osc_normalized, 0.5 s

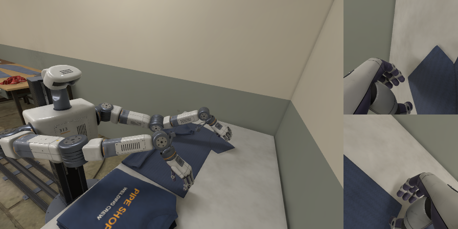R 704 168 56, 0 0 -100, 97 25 0, 43, tips 15 18 124, 21 75 125, 4 75 125, -13 76 122, -27 78 109. L 731 641 66, 15 60 -78, -97 22 -1, 42, tips 15 -18 125, 21 -75 125, 4 -76 125, -13 -76 122, -28 -78 109. Base. Camera 927 -287 615, -50 75 -42, 81 59 8

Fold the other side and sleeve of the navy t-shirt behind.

[0.000, 0.000, 0.000, 0.000, 0.000, 0.000, 0.11, 0.000, 0.000, 0.000, 0.000, 0.000, 0.000, 0.000, 0.000, 0.000, 0.000, 0.000, 0.000, 0.000, 0.000, 0.000, 0.099, -0.008, -0.107, 0.059, -0.023, -0.061, 0.13, 0.000, 0.000, 0.000, 0.000, 0.000, 0.000, 0.000, 0.000, 0.000, 0.000, 0.000, 0.000, 0.000, 0.000, 0.000, 0.000, 0.000, 0.000]
